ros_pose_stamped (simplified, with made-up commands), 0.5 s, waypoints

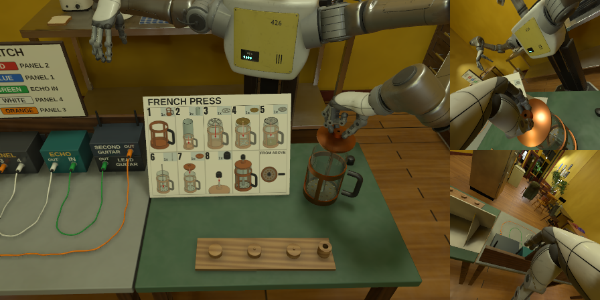R 382 -412 325, 0 0 -100, 100 0 0, 104, tips 9 -10 133, 25 112 135, 7 113 135, -11 113 131. L 501 283 248, -6 -12 -99, 48 87 -13, 16, tips 16 -34 134, 25 -65 134, 7 -68 135, -11 -46 60. Base. Camera 1242 217 803, -71 -23 -67, -30 95 -2
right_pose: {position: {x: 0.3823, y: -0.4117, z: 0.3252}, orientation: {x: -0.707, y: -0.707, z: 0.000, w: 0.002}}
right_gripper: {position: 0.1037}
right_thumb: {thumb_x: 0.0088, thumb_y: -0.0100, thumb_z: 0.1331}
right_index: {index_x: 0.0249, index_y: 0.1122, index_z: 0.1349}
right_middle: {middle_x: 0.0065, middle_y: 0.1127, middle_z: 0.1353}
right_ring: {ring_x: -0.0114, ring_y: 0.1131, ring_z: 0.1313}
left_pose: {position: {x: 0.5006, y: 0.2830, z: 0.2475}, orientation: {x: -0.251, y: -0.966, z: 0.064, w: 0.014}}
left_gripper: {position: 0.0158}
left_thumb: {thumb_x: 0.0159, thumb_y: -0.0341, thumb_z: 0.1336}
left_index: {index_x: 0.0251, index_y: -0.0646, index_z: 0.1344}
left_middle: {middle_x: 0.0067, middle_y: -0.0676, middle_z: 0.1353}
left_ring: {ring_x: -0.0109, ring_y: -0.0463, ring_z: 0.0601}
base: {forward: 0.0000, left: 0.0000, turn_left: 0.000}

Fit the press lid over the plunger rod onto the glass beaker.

right_pose: {position: {x: 0.3824, y: -0.4122, z: 0.3249}, orientation: {x: -0.707, y: -0.707, z: 0.000, w: 0.001}}
left_pose: {position: {x: 0.4974, y: 0.2779, z: 0.2373}, orientation: {x: -0.252, y: -0.968, z: 0.015, w: 0.000}}
left_gripper: {position: 0.0017}
left_thumb: {thumb_x: 0.0169, thumb_y: -0.0582, thumb_z: 0.1255}
left_index: {index_x: 0.0242, index_y: -0.0546, index_z: 0.1314}
left_middle: {middle_x: 0.0057, middle_y: -0.0536, middle_z: 0.1293}
left_ring: {ring_x: -0.0109, ring_y: -0.0458, ring_z: 0.0603}
base: {forward: 0.0000, left: -0.0001, turn_left: 0.000}
